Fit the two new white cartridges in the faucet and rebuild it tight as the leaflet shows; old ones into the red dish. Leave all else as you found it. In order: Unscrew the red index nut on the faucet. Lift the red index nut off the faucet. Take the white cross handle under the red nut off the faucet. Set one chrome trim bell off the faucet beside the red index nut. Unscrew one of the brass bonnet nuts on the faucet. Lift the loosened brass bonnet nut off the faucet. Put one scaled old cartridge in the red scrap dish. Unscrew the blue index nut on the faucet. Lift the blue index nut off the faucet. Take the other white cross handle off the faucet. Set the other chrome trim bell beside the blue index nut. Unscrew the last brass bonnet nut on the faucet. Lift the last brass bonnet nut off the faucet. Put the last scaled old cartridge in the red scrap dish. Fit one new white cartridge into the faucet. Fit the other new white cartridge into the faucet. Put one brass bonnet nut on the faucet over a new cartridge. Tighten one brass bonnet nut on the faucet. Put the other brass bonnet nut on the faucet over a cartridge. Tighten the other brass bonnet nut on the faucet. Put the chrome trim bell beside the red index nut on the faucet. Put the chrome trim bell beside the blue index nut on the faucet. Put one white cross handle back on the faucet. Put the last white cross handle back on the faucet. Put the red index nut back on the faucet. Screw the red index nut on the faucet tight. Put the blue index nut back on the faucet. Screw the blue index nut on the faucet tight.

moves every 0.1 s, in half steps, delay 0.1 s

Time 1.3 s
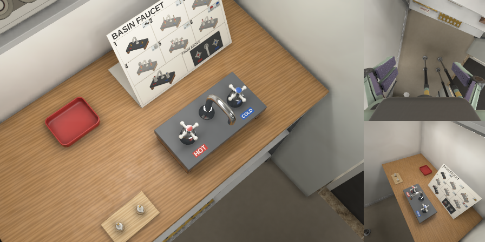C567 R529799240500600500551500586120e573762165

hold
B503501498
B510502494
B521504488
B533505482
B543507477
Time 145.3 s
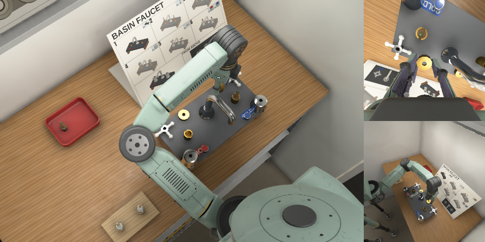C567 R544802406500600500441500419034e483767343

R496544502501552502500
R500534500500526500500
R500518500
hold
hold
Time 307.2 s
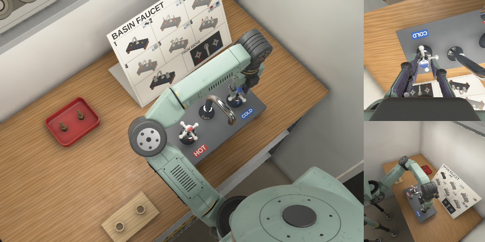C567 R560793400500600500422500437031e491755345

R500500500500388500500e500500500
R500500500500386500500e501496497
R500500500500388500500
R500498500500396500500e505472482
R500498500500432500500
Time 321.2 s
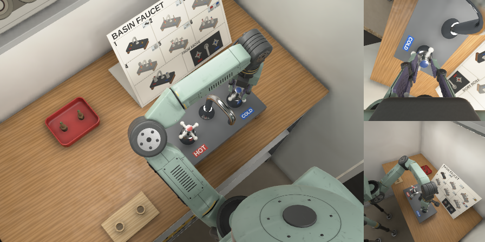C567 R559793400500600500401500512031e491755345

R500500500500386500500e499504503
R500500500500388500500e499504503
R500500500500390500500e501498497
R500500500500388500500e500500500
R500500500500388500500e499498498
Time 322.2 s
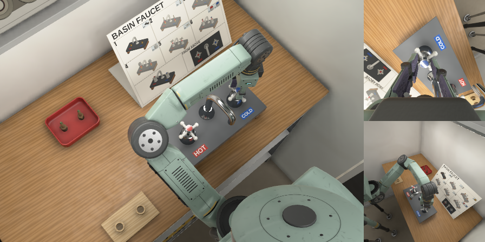C567 R560793400500600500525500403031e492750342

hold
R500500500500500500500
hold
R500500500500500500480
R500500500500502500500
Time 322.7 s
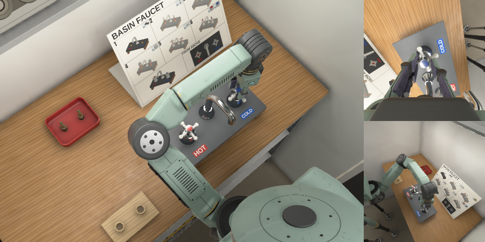C567 R560794400500600500530500405031e492750342

R500500500500504500500
R500500500500516500500
R500500500500534500500
R500500500500566500500
R500500500500594500500
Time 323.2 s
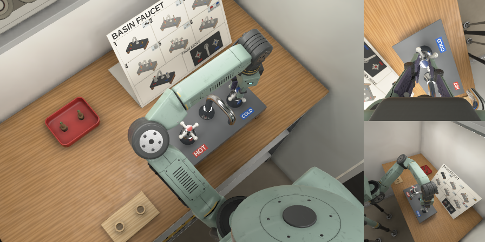C567 R560794400500600500514500401021e492753344

R500500500500608500500e491552533
R500500500500610500500
R500500500500612500500
R500500500500614500500e499520512
R500500500500612500500e499498498
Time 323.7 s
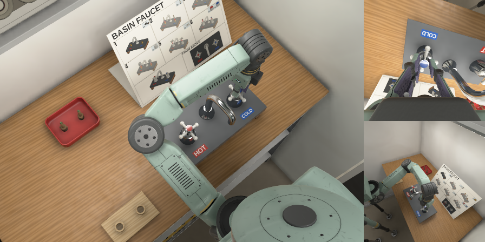C567 R560794400500600500427500432021e491764351

R500500500500612500500e499500498
R500500500500612500500e500502500
R500500500500612500500e499506503
R500500500500614500500e499496498
R500500500500614500500e500498500
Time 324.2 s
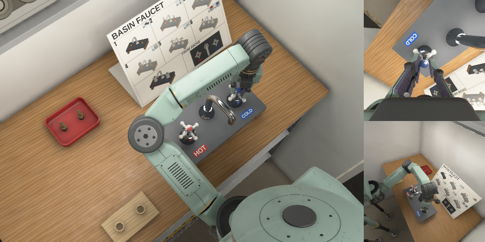C567 R560794400500600500403500523021e491763350

R500500500500614500500e501496497
R499500498500612500500e498506501
R499500498500612500500e500502500
R499500498500612500500e499496498
R499500498500612500500e500500500
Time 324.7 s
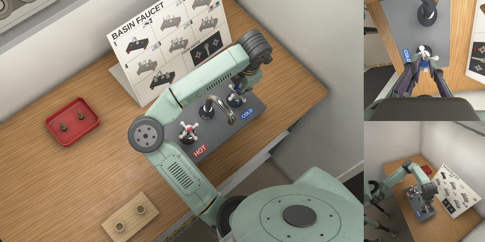C567 R560794400500600500467500594021e491763350

R499500498500612500500e501494497
R499500498500612500500e502506504
R499500498500612500500e500500500
R499500498500612500500e501502502
R499500498500612500500e499498498
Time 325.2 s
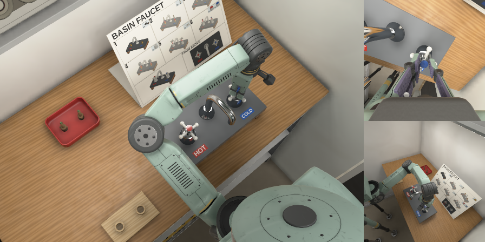C567 R560794400500600500561500579021e491763350

R499500498500614500500e499498498
R497500499500614500500e501500502
R497500499499614503500e502502504
R498500501499614503500e503504505
R498500501500614500500
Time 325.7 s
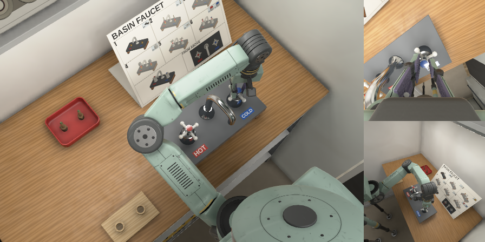C567 R560794400500600500600500493021e491764351

R500500500500608500500e498512505
R498500501500570500500e501494497
hold
R498500501501506502500
hold
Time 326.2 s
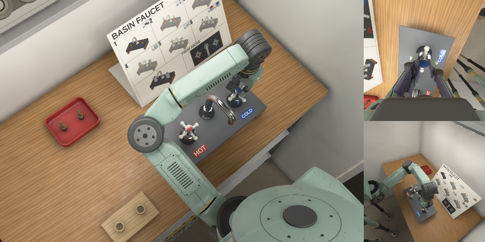C567 R560794400501600500578499437021e490765351

R498500501501500502539
hold
R500498500
R502496499
R502496499
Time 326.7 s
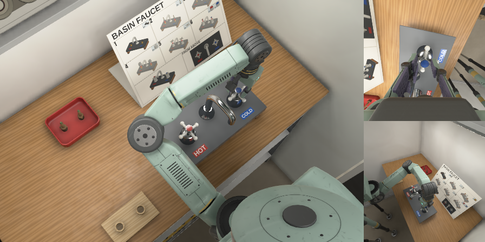C567 R560793400500600500578500437039e491764351

R500496500
R500494500
R502482499500498500500
R507466497500494500500
R525452482500482500500
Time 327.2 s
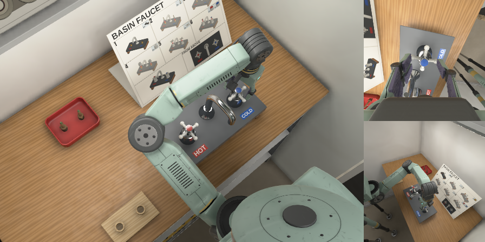C567 R560791400500600500578500438060e492762351

R548446465500474500500
R568448451500468500500
R575458448500468500500e539440493
R575464448500468500500e541446494
R571468449499468498500e541470512
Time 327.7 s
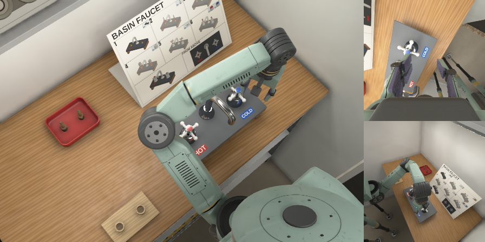C567 R574778389500600500591501459060e501748350

R557476461499468498500e534486517
R538484473499470498500e525492515
R518492487500482500500e512498508
hold
hold
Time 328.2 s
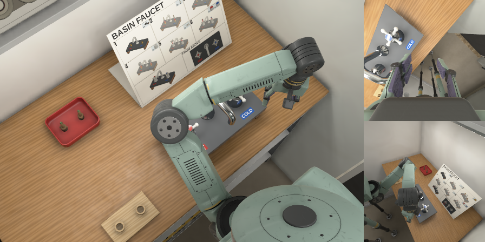C567 R585774381500600501598501480060e506746352

hold
hold
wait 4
R500500500500498500500
hold
hold
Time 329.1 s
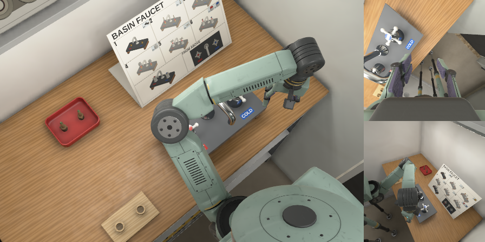C567 R585774382500600500598500481060e506746352

hold
hold
hold
hold
hold
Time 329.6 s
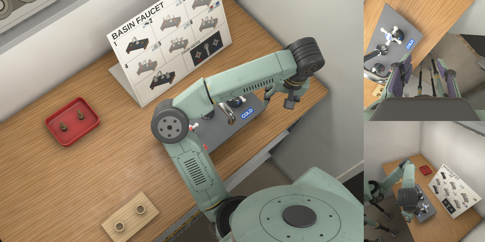C567 R585774382500600500598500481060e506746352

done
